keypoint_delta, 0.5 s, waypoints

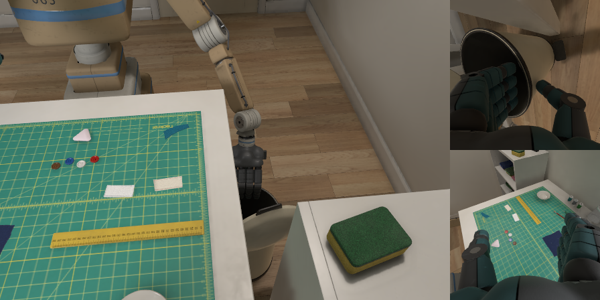R -503 392 493, 74 57 -35, -43 1 -90, 156, tips 0 -96 181, 43 93 184, 14 93 184, -14 93 184, -43 93 184. L 68 1082 736, -2 89 -46, 3 46 89, 42, tips 0 38 180, 43 -29 183, 14 -29 183, -14 -29 183, -43 -29 183. Camera 1423, 0 76 65, 100 1 0

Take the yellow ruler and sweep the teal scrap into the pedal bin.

R500500500499499501499499501t500500500i500500500m500500500r500500500l500500500 L500441516500498495500503504t500494500i500500500m500500500r500500500l500500500
